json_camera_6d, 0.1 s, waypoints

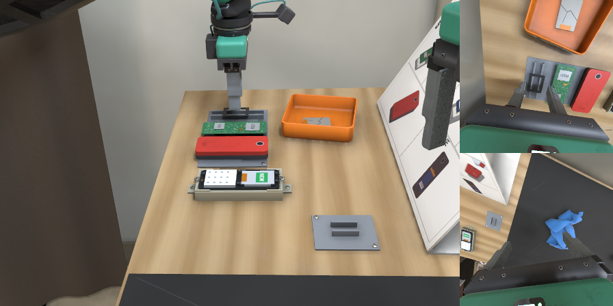R 209 9 434, 4 86 51, 47 43 -77, 110. L 10 -101 976, 5 85 52, -6 52 -85, 45. Camera 452, -5 -86 -51
{"right": {"position": [0.209, 0.009, 0.434], "rotation": [0.883, -0.272, 0.382, 0.467, 0.432, -0.772], "gripper": 0.110}, "left": {"position": [0.010, -0.101, 0.976], "rotation": [0.997, -0.009, -0.077, -0.062, 0.519, -0.853], "gripper": 0.045}}

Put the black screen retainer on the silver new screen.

{"right": {"position": [0.209, 0.009, 0.435], "rotation": [0.883, -0.273, 0.382, 0.467, 0.431, -0.772], "gripper": 0.110}, "left": {"position": [0.010, -0.099, 0.980], "rotation": [0.996, -0.008, -0.085, -0.069, 0.513, -0.855], "gripper": 0.045}}
